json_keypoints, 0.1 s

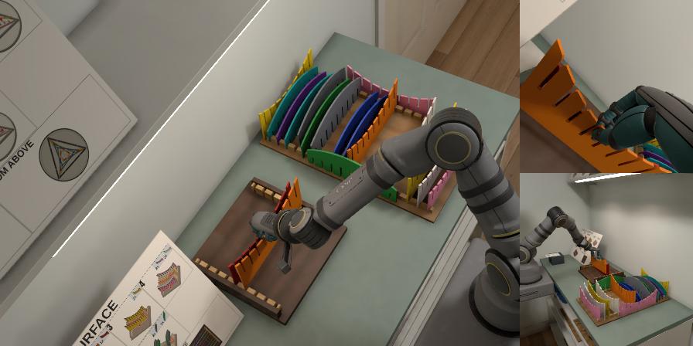R 551 115 123, 16 -8 -98, 99 -6 16, 0, tips 13 32 105, 19 43 105, 4 45 105. Base. Camera 10 623 1453, 40 -40 -83, -83 -55 -14
{"arm": {"points": [532.6, 125.3, 241.1, 541.4, 116.0, 121.4, 561.1, 114.8, 124.6], "thumb": [13.1, 32.2, 104.6], "index": [18.6, 43.4, 105.5], "middle": [3.6, 45.5, 105.4]}, "base": [0.0, 0.0, 0.000]}

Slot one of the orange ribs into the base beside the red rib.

{"arm": {"points": [533.2, 125.2, 238.7, 542.0, 115.8, 119.0, 561.7, 114.6, 122.2], "thumb": [15.6, 45.0, 100.4], "index": [17.3, 34.9, 101.9], "middle": [4.2, 41.6, 103.4]}, "base": [0.1, 0.0, 0.000]}
